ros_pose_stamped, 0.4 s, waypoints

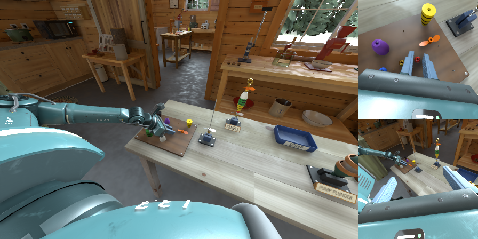R 288 -308 364, 54 79 -28, 83 -56 3, 110. L 463 278 19, 57 -40 -72, -57 -82 0, 22. Base. Head 28 41. Camera 104 40 473, 66 35 -66, 47 -88 0
right_pose: {position: {x: 0.2882, y: -0.3079, z: 0.3635}, orientation: {x: -0.703, y: -0.385, z: -0.535, w: 0.269}}
right_gripper: {position: 0.1100}
left_pose: {position: {x: 0.4630, y: 0.2779, z: 0.0192}, orientation: {x: 0.885, y: -0.279, z: 0.355, w: 0.113}}
left_gripper: {position: 0.0217}
base: {forward: 0.0000, left: 0.0000, turn_left: 0.000}
head: {pan: 0.488, tilt: 0.722}

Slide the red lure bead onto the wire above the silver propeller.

right_pose: {position: {x: 0.2882, y: -0.3080, z: 0.3635}, orientation: {x: -0.702, y: -0.384, z: -0.535, w: 0.269}}
left_pose: {position: {x: 0.4627, y: 0.2782, z: 0.0169}, orientation: {x: 0.885, y: -0.279, z: 0.355, w: 0.112}}
left_gripper: {position: 0.0000}
base: {forward: 0.0000, left: 0.0001, turn_left: 0.000}
head: {pan: 0.486, tilt: 0.721}
